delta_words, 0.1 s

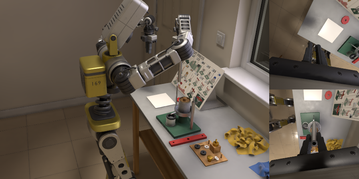R 257 664 1590, 0 100 1, 83 0 56, 17. L 88 752 1892, 0 100 0, 61 0 -79, 12. Base. Camera 1074, 0 48 88, 100 1 0

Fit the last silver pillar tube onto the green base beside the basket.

R left 5 down 4 away 7 close 17 L right 0 B500500500
